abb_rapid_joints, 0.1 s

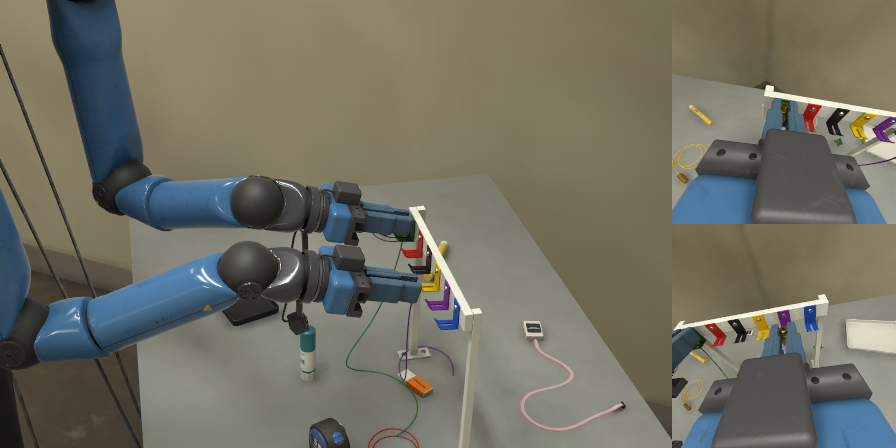R joints -12 1 112 15 -40 -14, 622 -60 1136, 89 36 -26, 38 -93 0, 10. L joints -30 2 110 -58 -63 55, 591 116 1130, 90 35 -26, 37 -93 0, 10. Torso joints 799. Base. Camera 721 -1187 1929, -15 84 -52, 98 18 0
T_ROB_R: MoveAbsJ [-12.2,1.2,112.3,15.2,-39.7,-14.1], vmax, fine, tool0;
T_ROB_R: g_MoveTo 10.5;
T_ROB_L: MoveAbsJ [-29.9,2.0,110.2,-58.3,-62.6,54.6], vmax, fine, tool0;
T_ROB_L: g_MoveTo 10.5;
Set_torso [799.2];
Set_base [0.0,0.0,0.0];

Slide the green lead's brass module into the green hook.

T_ROB_R: g_MoveTo 0.1;
T_ROB_L: MoveAbsJ [-30.0,1.8,109.6,-58.7,-62.1,55.3], vmax, fine, tool0;
T_ROB_L: g_MoveTo 0.4;
Set_base [0.1,0.1,0.0];
